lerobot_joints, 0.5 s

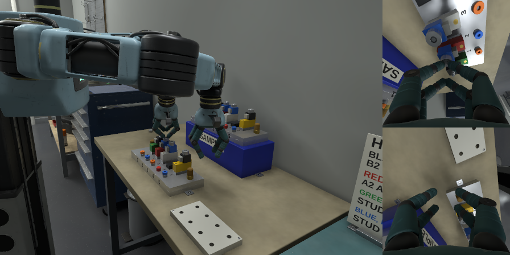R joints 87 33 -96 98 -94 82 68, 466 -100 991, 0 0 -100, -100 4 0, 32, tips 19 -24 131, 19 24 131, -19 24 131, -19 -23 131. L joints 97 29 -114 117 -96 91 -94, 369 147 972, 1 37 -93, -100 2 0, 4, tips 19 10 128, 19 -10 129, -19 -6 127, -19 4 127. Torso joints 783. Base. Camera 264 -788 1288, 20 93 -30, 98 -21 2
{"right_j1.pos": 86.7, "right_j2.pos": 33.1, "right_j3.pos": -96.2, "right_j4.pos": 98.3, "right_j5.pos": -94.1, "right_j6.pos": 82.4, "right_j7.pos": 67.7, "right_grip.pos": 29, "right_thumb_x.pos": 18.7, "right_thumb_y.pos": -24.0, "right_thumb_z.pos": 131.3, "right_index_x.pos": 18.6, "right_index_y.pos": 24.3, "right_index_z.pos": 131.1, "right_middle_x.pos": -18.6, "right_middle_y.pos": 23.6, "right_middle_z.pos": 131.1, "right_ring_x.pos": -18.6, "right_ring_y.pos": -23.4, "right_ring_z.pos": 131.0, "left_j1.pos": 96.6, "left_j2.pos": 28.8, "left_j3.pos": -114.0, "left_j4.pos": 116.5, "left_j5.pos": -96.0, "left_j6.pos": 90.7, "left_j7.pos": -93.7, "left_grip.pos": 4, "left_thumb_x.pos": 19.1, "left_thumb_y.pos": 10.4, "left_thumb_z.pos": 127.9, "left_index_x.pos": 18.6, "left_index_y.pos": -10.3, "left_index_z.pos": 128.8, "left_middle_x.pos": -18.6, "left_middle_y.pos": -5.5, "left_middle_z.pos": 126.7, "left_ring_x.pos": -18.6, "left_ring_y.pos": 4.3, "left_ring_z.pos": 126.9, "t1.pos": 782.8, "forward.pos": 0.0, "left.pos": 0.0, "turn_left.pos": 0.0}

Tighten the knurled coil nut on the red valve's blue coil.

{"right_j1.pos": 86.7, "right_j2.pos": 33.1, "right_j3.pos": -96.2, "right_j4.pos": 98.4, "right_j5.pos": -94.0, "right_j6.pos": 82.5, "right_j7.pos": 67.8, "right_grip.pos": 29, "right_thumb_x.pos": 18.7, "right_thumb_y.pos": -23.9, "right_thumb_z.pos": 131.4, "right_index_x.pos": 18.6, "right_index_y.pos": 24.4, "right_index_z.pos": 131.0, "right_middle_x.pos": -18.6, "right_middle_y.pos": 23.6, "right_middle_z.pos": 130.5, "right_ring_x.pos": -18.6, "right_ring_y.pos": -23.9, "right_ring_z.pos": 130.4, "left_j1.pos": 97.1, "left_j2.pos": 30.7, "left_j3.pos": -113.9, "left_j4.pos": 118.0, "left_j5.pos": -96.0, "left_j6.pos": 90.4, "left_j7.pos": -93.4, "left_grip.pos": 27, "left_thumb_x.pos": 18.8, "left_thumb_y.pos": 23.9, "left_thumb_z.pos": 132.0, "left_index_x.pos": 18.6, "left_index_y.pos": -24.5, "left_index_z.pos": 131.6, "left_middle_x.pos": -18.6, "left_middle_y.pos": -21.9, "left_middle_z.pos": 130.9, "left_ring_x.pos": -18.6, "left_ring_y.pos": 21.7, "left_ring_z.pos": 131.1, "t1.pos": 782.5, "forward.pos": 0.0, "left.pos": 0.0, "turn_left.pos": 0.0}
